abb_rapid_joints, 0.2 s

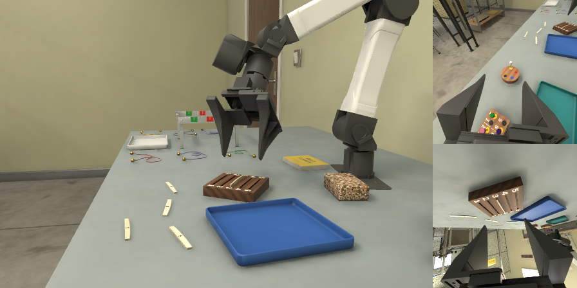R joints 7 -14 133 37 55 -49, 321 -200 75, 28 61 -74, -90 44 2, 75. L joints -54 9 127 62 28 54, 321 372 124, 63 -64 -45, -77 -58 -26, 75. Camera 342 460 217, 5 -98 -19, -100 -5 -1
T_ROB_R: MoveAbsJ [6.6,-14.3,132.5,36.8,55.2,-48.9], vmax, fine, tool0;
T_ROB_R: g_MoveTo 75.0;
T_ROB_L: MoveAbsJ [-53.5,8.7,127.0,61.7,27.8,53.6], vmax, fine, tool0;
T_ROB_L: g_MoveTo 75.0;

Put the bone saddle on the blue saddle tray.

T_ROB_R: MoveAbsJ [7.1,-13.7,131.9,38.2,54.2,-51.2], vmax, fine, tool0;
